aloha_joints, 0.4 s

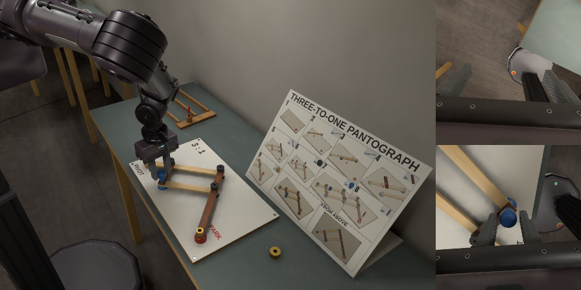R joints 45 93 -90 127 -50 -24 -143, 238 -355 72, 0 0 -100, -98 20 0, 33. L joints -30 130 35 116 -72 29 142, 429 292 355, 0 0 -100, 0 -100 0, 110. Torso joints 889. Base. Camera -227 -935 704, 63 50 -60, 61 -79 -1
[-0.515, 2.266, 0.603, 2.023, -1.258, 0.512, 2.486, 1.00, 0.785, 1.617, -1.574, 2.215, -0.876, -0.413, -2.493, 0.30, 0.889, 0.000, 0.000, 0.000]

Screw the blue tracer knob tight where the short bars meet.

[-0.515, 2.266, 0.603, 2.023, -1.258, 0.512, 2.486, 1.00, 0.786, 1.617, -1.573, 2.216, -0.880, -0.410, -2.491, 0.17, 0.889, 0.000, 0.000, 0.000]
